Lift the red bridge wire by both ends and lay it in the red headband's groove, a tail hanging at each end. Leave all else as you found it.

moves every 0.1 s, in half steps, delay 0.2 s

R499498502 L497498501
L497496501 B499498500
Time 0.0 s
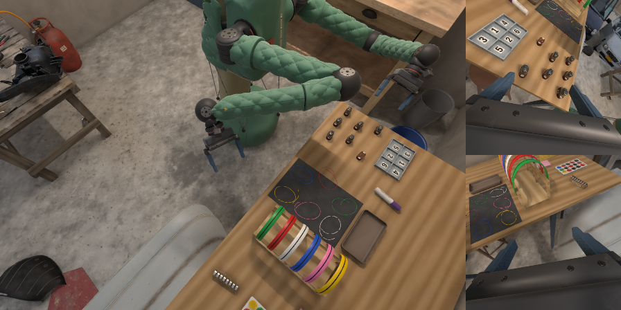C565 R494705335535563431414492449110e597663396 L668710407449563442415474547110e702743544

B497493500
R496498500 B494485501
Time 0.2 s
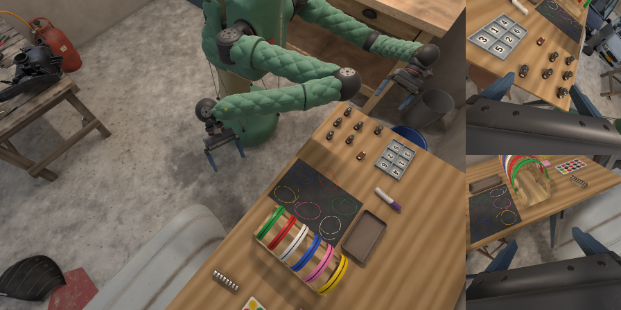C565 R494705335535563431414492449110e597663396 L668710407449563442415474546110e702743544

B491477502
B487470502
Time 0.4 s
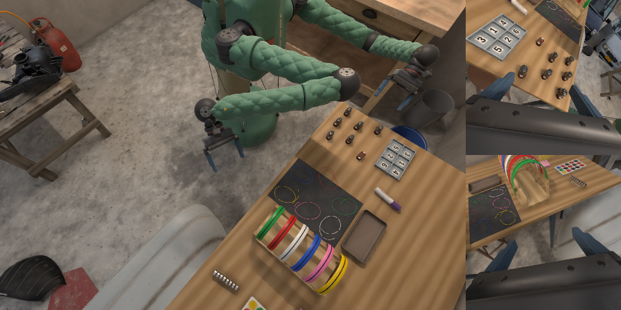C565 R494705335535563431414492449110e595663395 L667710407449563442415474547110e701743544

B484464502
B482458502
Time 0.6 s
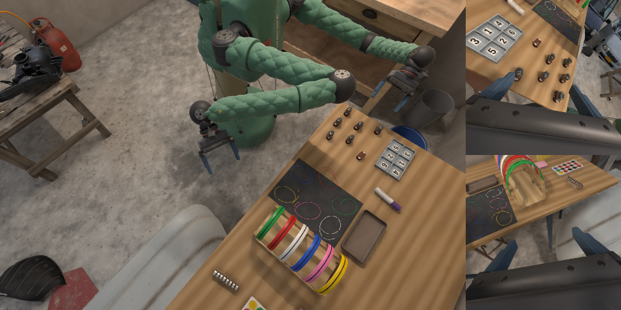C565 R488705332535563431414492449110e591663393 L661710404449563442415474546110e696743542

B480452502
B478447502
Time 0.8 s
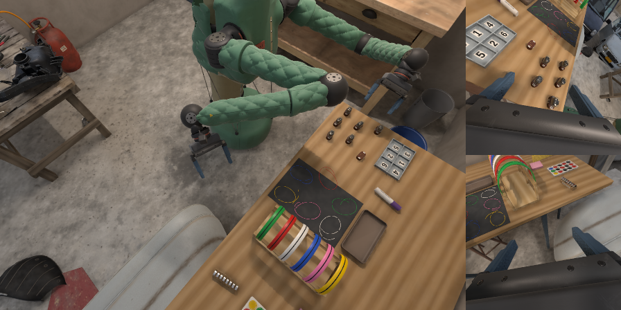C565 R480705328535563431414492449110e583663390 L653710401449563442415474546110e689743539

B476442503
B475439503
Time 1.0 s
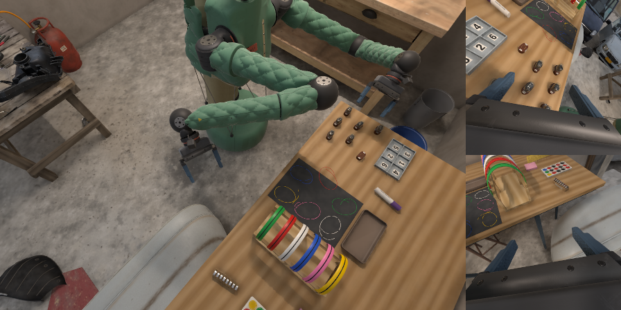C565 R470705324535563431415492449110e574663386 L643710397449563441415474546110e679743536

B473436503
B472433504
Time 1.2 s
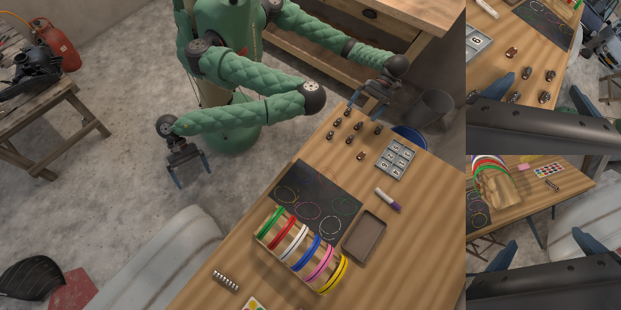C565 R459705318536563431415492448110e563663381 L631710392450563441415474545110e667743531

B472434503
B472433503
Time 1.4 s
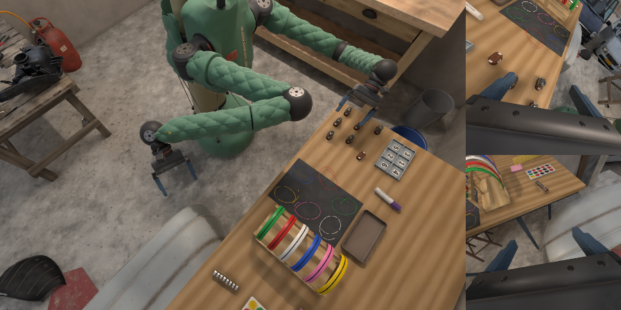C565 R446705311536563431415492448110e550663375 L618710386450563441414474545110e653743526

B473434503
B473436503
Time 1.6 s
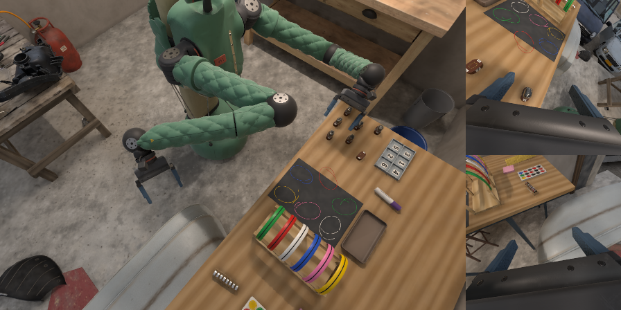C565 R433705305537563432415492447110e537663369 L604710381450563441414474544110e639743520

B474439503
B476443503
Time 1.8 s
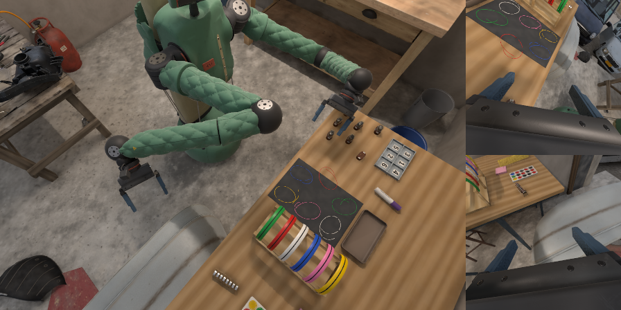C565 R420705298537563432416492447110e524663363 L591710375450563440414474544110e625743514

B478447503
B480451503
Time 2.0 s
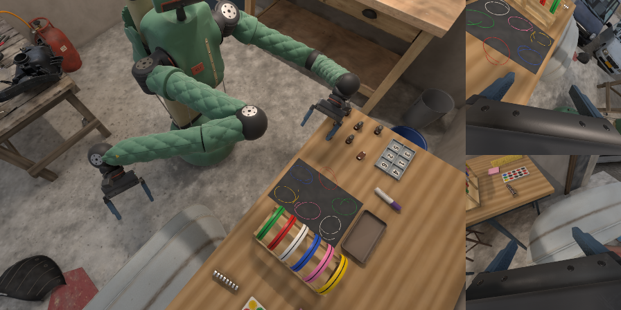C565 R408705292537563432416492446110e511663357 L579710369451563440414474544110e612743509

B482457502
L501498503 B484463502
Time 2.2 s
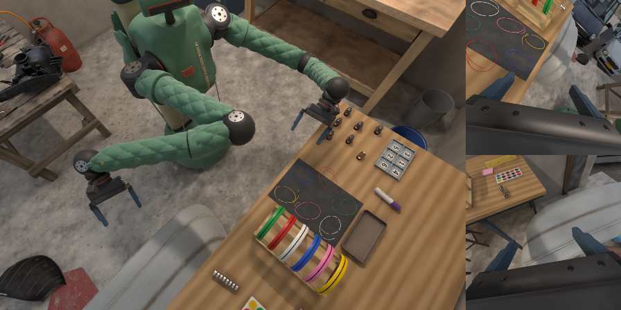C565 R398705287538563432416492446110e501663352 L569710365451563440414474543110e600743505

B487470501
B491478501
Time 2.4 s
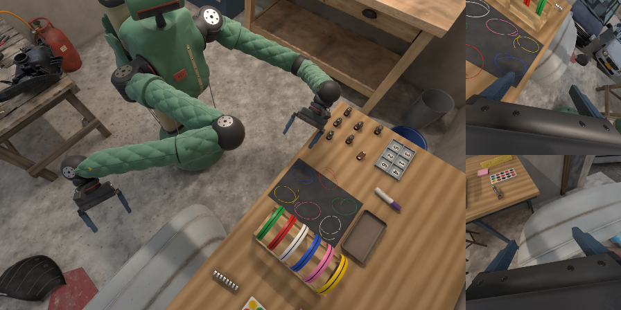C565 R390705282538563432416492446110e492663348 L560710361451563440413474543110e591743501

B494485501
B497492501
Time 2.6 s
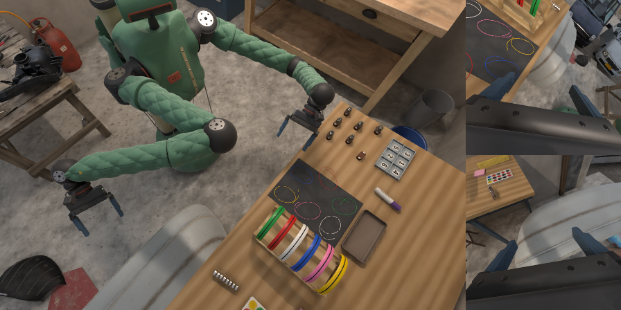C565 R386705280538563432416492446110e486663345 L556710359451563440413474543110e585743498

hold
hold
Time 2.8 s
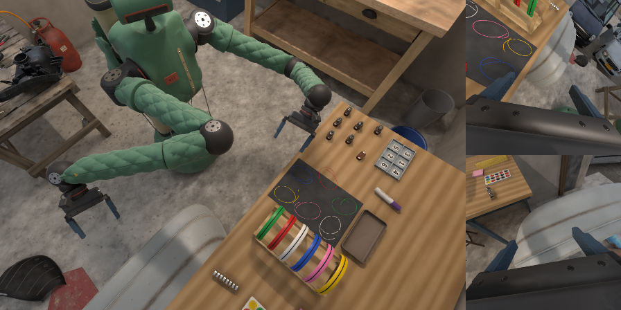C565 R382705278538563432417492446110e483663344 L553710357451563440413474543110e581743497

hold
hold
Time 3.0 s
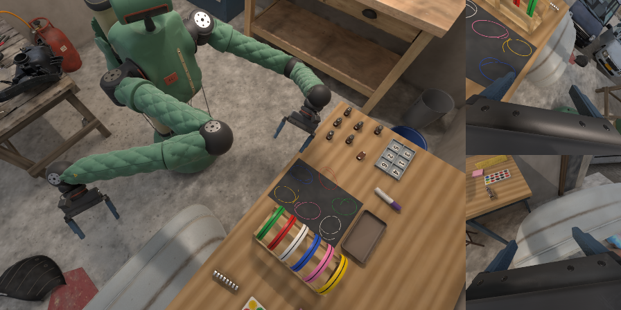C565 R382705278538563432417492446110e482663344 L553710357451563440413474543110e581743496

R479474517505512509500e516466536 L508494502501496498496
R458446534511526520495e529458557 L523492502503492499490
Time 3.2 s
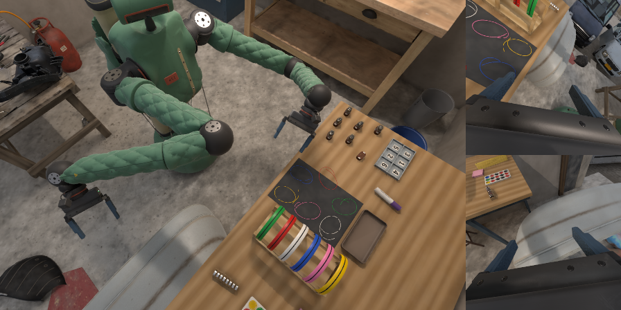C565 R382705278538563432417492446110e482663343 L553710358451563440413474543110e581743496

R442414555514540531500e544492568 L539488507506490501500
R432400568519552540491e552530570 L546488506511486501493
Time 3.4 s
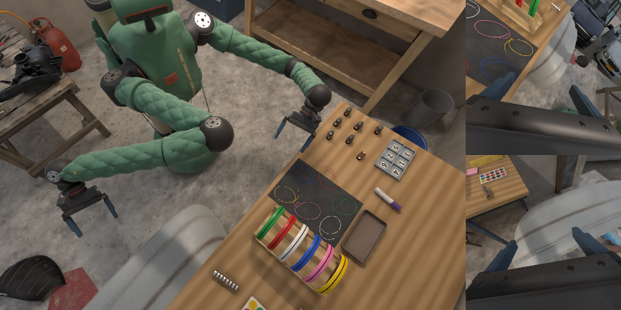C565 R380702280531566432414490450110e482660345 L554710357453564439412474541101e581743497

R431394578519558540500e554550564 L548488505514484502500
R435392585517562539495 L547488504518484504494
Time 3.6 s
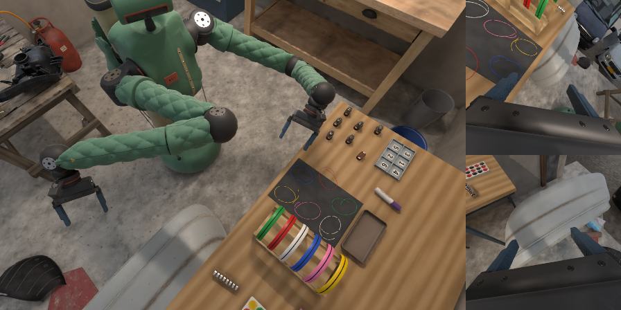C565 R373692287512573433409482464101e486656351 L559709358455565439411473536093e582741497

R444396593514562537500 L545490503519484502500
R455394603512566536496 L543486502519484502495
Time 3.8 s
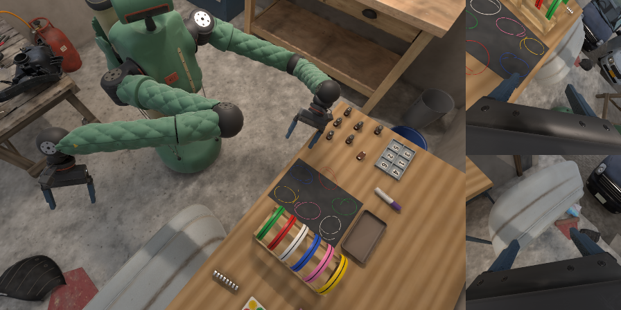C565 R367681295487578438406471482096e490659358 L564708358458568440409470529087e583737497

R471398612507568532500 L542486504521484503500
R488406613504568530494 L543488502521486503493
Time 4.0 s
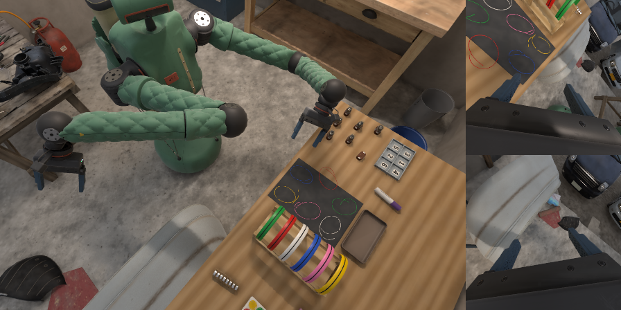C565 R362670306464577448409459502092e494665361 L569707358461572443408467522082e584734497

R507412620500570529500 L543488502519486502500
R524422621495570526495e502632490 L545488503518486499493
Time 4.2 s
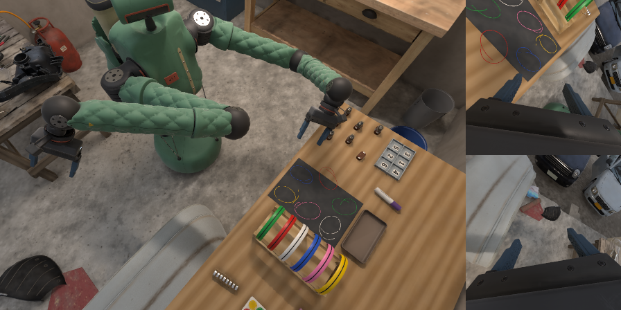C565 R360659318444573461417449522086e497673363 L574706359463576447408464514075e585730496

R543430623491570524500e491636481 L547486504516486499500
R558440619487568523494e481634474 L548486502514486498493
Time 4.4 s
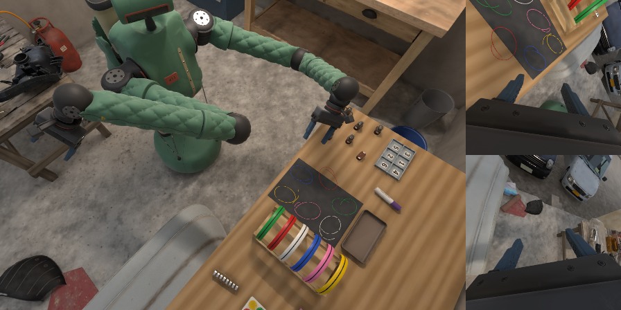C565 R362650331429567477431442542081e498683364 L579705359465579450407463506068e586726494

R577450615483568523500e472630474 L548484502511488494500
R592462612478570523495e462630467 L547488504509488491494
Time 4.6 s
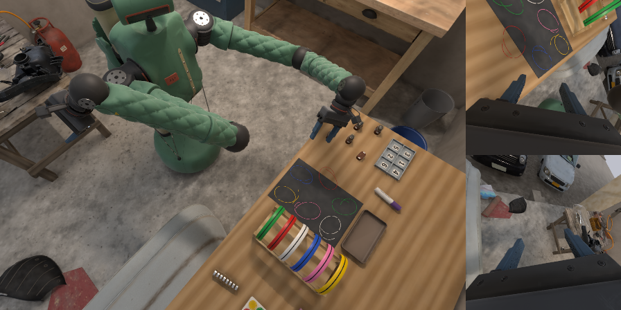C565 R366645341422561489444439556081e497695361 L584705359467582453407463501068e587723493

R606472601477568522500e454622461 L547486504505490489500
R617480591475566521495e447614456 L548484505501490487493
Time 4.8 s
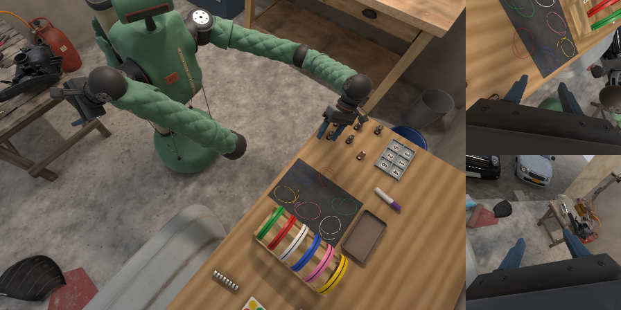C565 R377638356415553509470440575070e495707359 L590703360471585455406465494055e587719492

R624488579474564523500e440600453 L547484504497492488500
R631496573471566524495 L548484505494492484493
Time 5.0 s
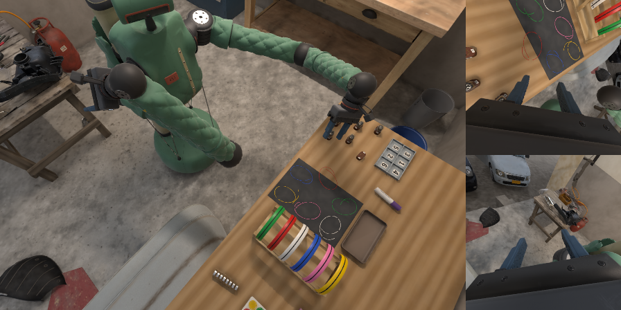C565 R389636366415547524494446584065e490718355 L596702360476586455405469490048e588716492

R635506562471564524500 L547486504490492482500
R641512551470564526496 L546484506487494481494
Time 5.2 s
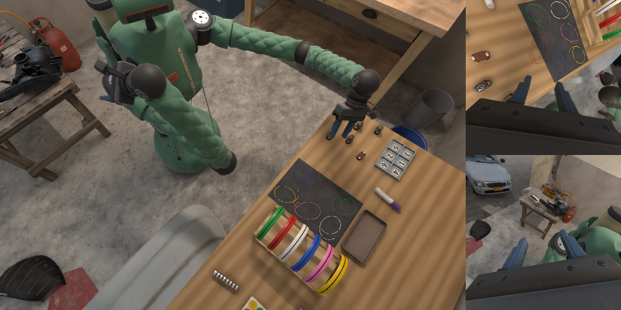C565 R403635374418543539518456588060e485727350 L601700360482587453404473487041e588714493

R646518542470564528500 L546486506485494480500
R645524533471564529495 L544486505484494482494
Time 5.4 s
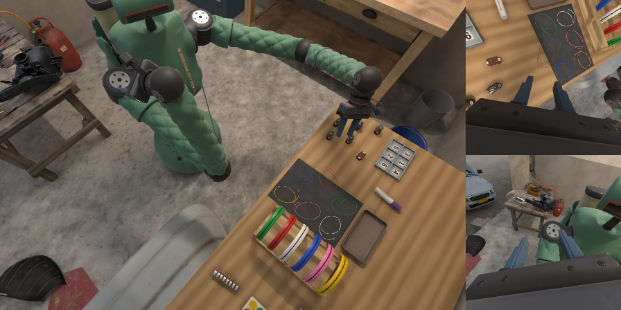C565 R419636381425540552542469585056e478734344 L607699361489586450403479486035e589713495

R643530524472562527500 L540486503484494482500
R647534515473564530496 L543484502484494482494
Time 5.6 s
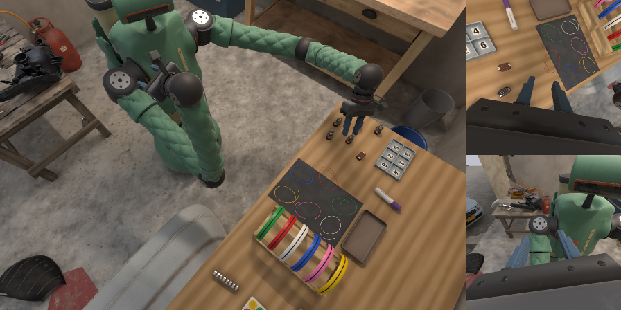C565 R434638385433539564563484576051e471738339 L612698361496583445402485485029e589713498

R646540507472564531500 L544484505483492484500
R645544500474564532496 L546484506483492484493
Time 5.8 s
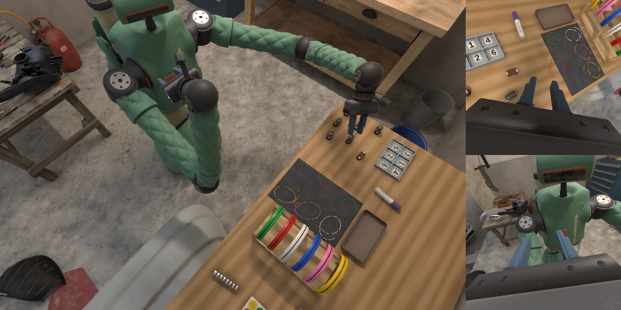C565 R450641387444539573579498561047e465741333 L617697361503580440402491483023e590714501

R644548493477562531500 L547484504485492484500
R642550488477562531496 L545486503489490486497
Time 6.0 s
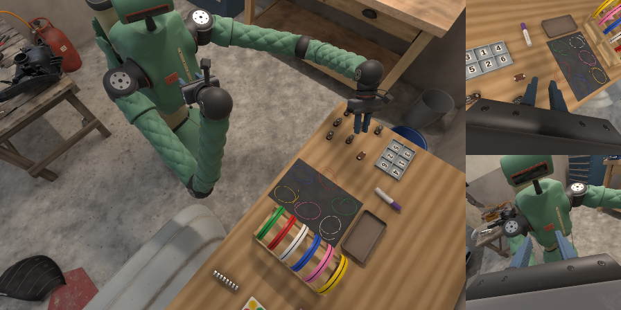C565 R466645387457540581590514541043e459742328 L622696362509576435402495481016e590714504

R643556482476566533500 L536488503493492490500
R639558475479566532496 L523490502496494494500
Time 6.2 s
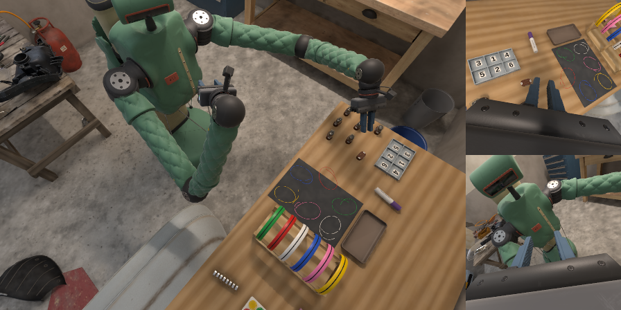C565 R481651386470542585594528520039e454742324 L628694362515572432402500478013e590715506

R635562469481564531500 L509492500
R636566468481566531497e443460447 L500496500
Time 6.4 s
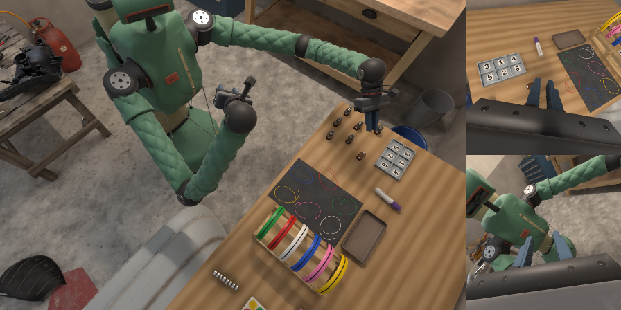C565 R497657384484547587591540495035e449740320 L631693363519570431403502475013e590715507

R631570463480566530500e426432431 L497496501
R628574455480568528496e445438448
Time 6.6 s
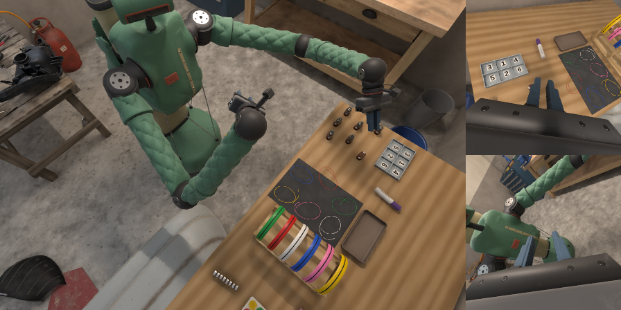C565 R511664381498551586582550472032e445739316 L632693363520569431403503474013e590715507

R625578454480568528500
R623580453479568526496
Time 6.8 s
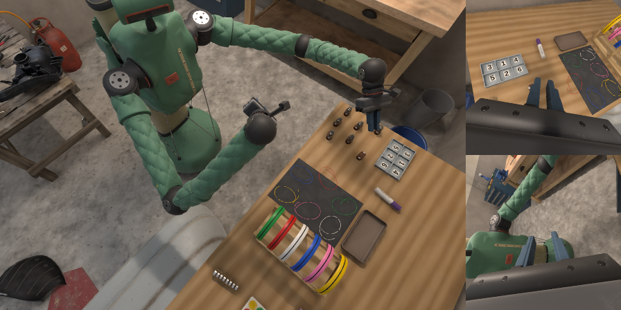C565 R526671377511558581566556450028e437731309 L632693363520569431403503474013e590715507

R620582449478568525500
R616584448477568522497
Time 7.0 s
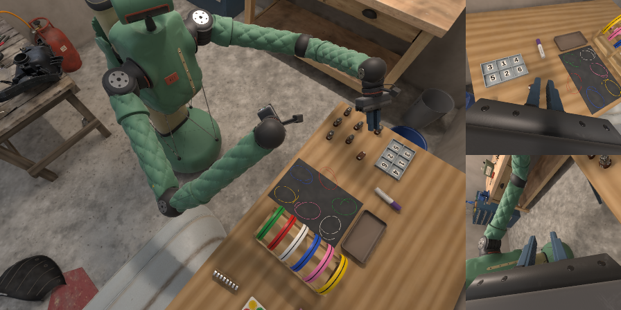C565 R539680372523565572546558433024e435726306 L632693363520569431403503474013e590715507

R612588448475568521500
R607592448474566519497
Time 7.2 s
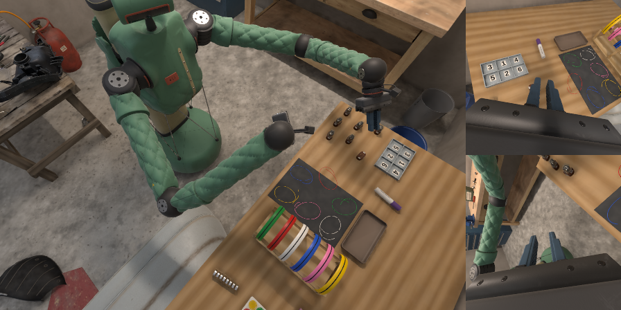C565 R552689366532573560522556420021e435722305 L633693363520569431403503474013e590715507

R601594447470564517500e549480522
R601598447468566518496e560482532
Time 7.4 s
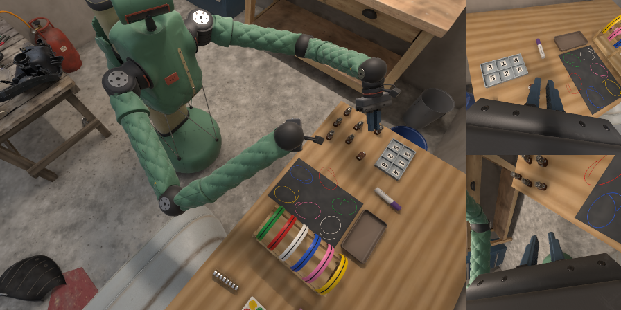C565 R564699361539581544498549413018e438719306 L632693363520569431403503474013e590715507

R596596449465564515500e569482541
R589596450461560513500
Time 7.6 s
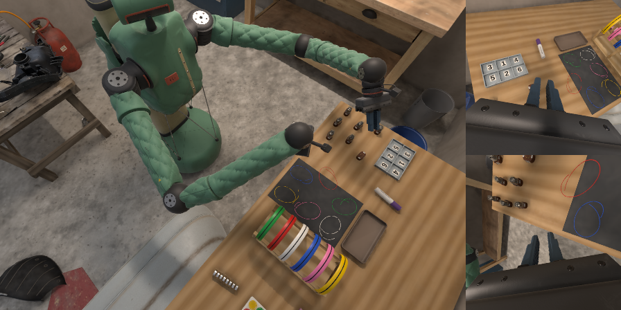C565 R575710355541588526474538411014e442716308 L632693363520569431403503474013e590715507

R568578461465548510500
R545552474475532506500
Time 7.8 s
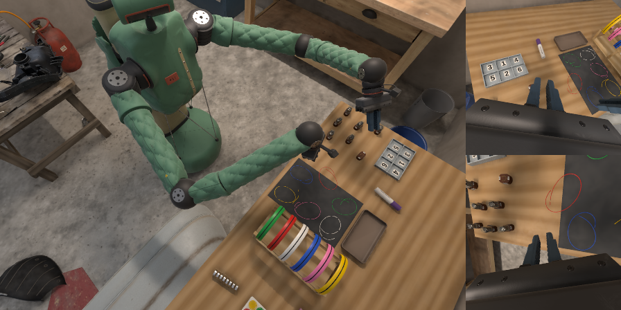C565 R586720350539592505452525416014e449713311 L632693363520569431403503474013e590715507

R520524485486518502500
R505506494
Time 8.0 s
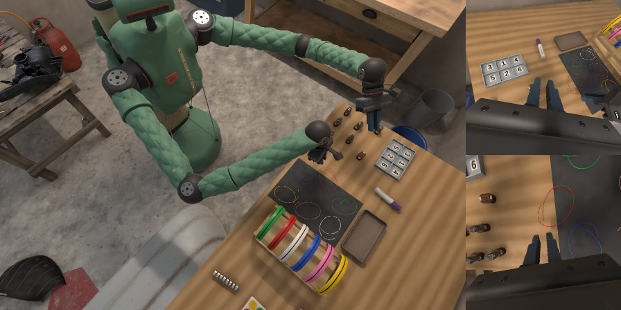C565 R592728346534593489439513422014e456711316 L633693363520569431403502474013e590715507

hold
hold
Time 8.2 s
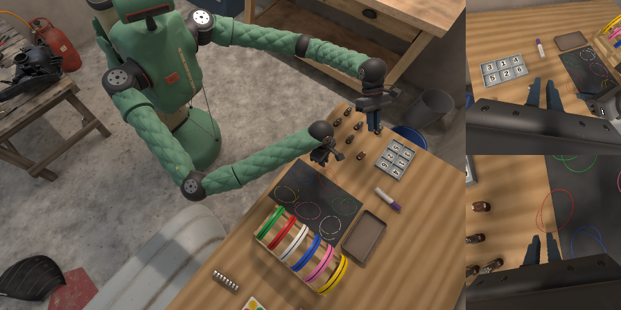C565 R594731345533593484435510425014e459710318 L632693363520569431403503474013e590715507

hold
hold
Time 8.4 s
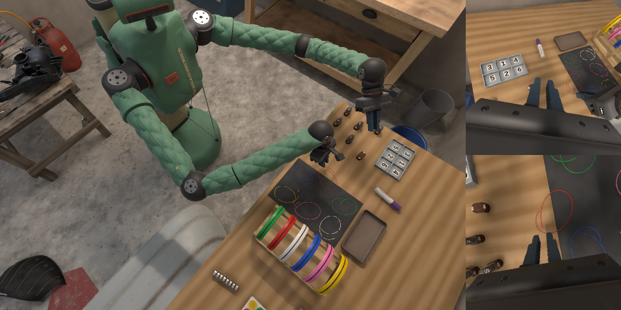C565 R594731344533593483435510425014e459710318 L632693363520569431403503474013e590715507

R496496500 L496496498
R494494499 L495494498
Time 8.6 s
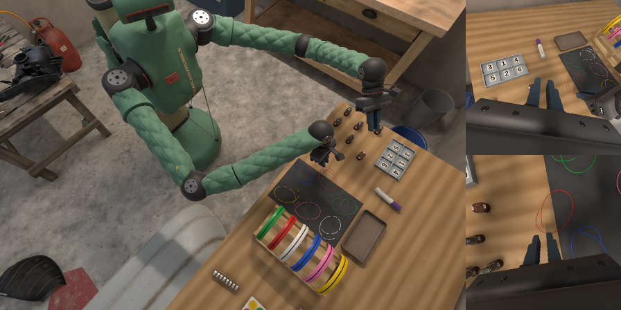C565 R594731345533593483435510425014e459710318 L632693363520569431403503474013e590715507

L494492499
hold
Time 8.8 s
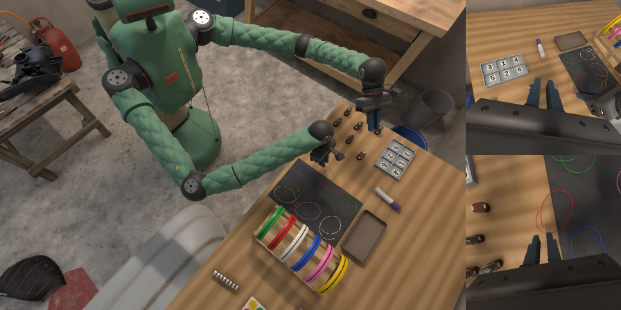C565 R594731345533593483435510425014e459710318 L632693363520569431403503474013e590715507

hold
hold
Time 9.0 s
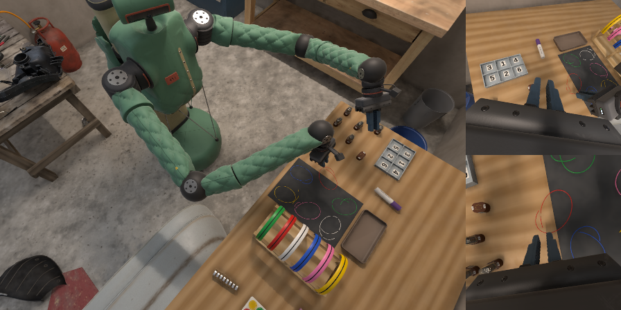C565 R594730345533593483435510425014e459710317 L632693363520569431403503474013e590715507

R505504494502500505500
R513510486503500512500
R522520481504500520500
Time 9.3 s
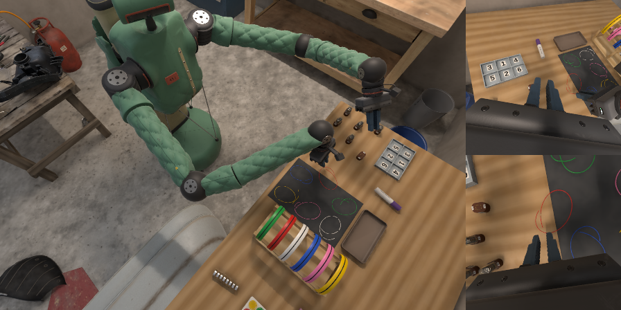C565 R594730345533593483435510425014e459710317 L632693363520569431403503474013e590715507

R528524478503500521500
R523524478502500519500
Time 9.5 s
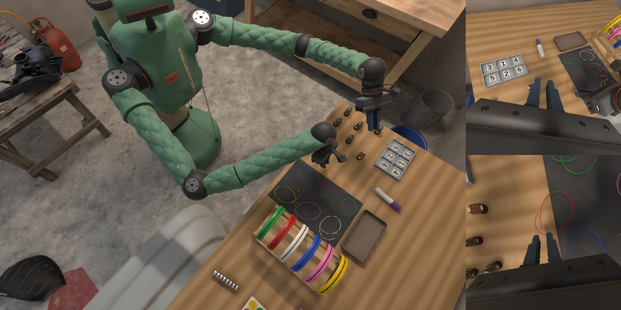C565 R596732343529594484434508425014e461709319 L632693363520569431403503474013e590715507

R516520483502500514500
R506518492501500507500
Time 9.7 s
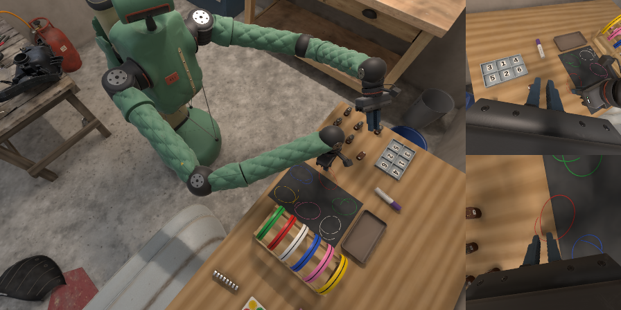C565 R599735341521597486434504425014e466708323 L632693363520569431403503474013e590715507

R499514497
R498510499
